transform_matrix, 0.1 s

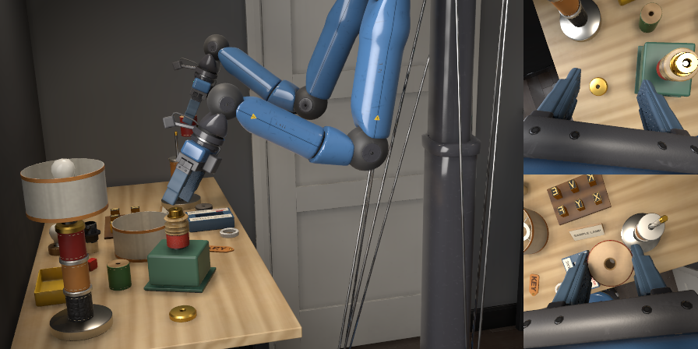R 566 -348 296, 42 3 -91, 6 -100 0, 50. L 525 278 243, 49 7 -87, -26 -94 -22, 72. Base. Camera 325 1659 659, 2 -96 -26, -100 0 -4
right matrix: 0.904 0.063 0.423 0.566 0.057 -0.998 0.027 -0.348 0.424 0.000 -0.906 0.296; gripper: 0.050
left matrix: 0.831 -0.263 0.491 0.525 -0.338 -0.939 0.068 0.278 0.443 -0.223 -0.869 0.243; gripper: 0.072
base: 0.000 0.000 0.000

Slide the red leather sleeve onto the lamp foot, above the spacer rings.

right matrix: 0.902 -0.007 0.431 0.577 -0.007 -1.000 -0.001 -0.380 0.431 -0.002 -0.902 0.312; gripper: 0.041
left matrix: 0.831 -0.263 0.491 0.524 -0.338 -0.939 0.069 0.278 0.442 -0.223 -0.869 0.243
